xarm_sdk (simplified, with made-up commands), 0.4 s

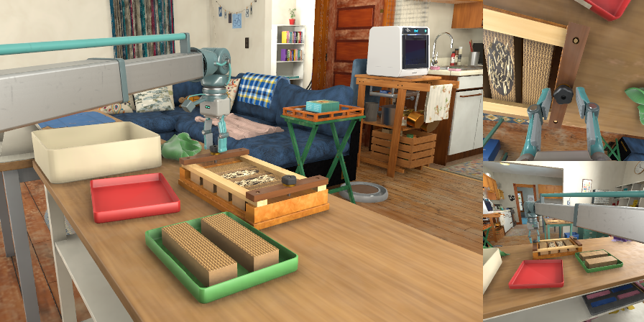R 905 490 902, 0 0 -100, -25 97 0, 42. Camera 332 -503 1179, 53 80 -27, 83 -55 0
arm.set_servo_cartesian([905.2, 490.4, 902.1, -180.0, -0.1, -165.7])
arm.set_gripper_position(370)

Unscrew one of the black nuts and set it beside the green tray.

arm.set_servo_cartesian([905.1, 490.3, 902.0, -180.0, -0.1, -207.5])
arm.set_gripper_position(352)
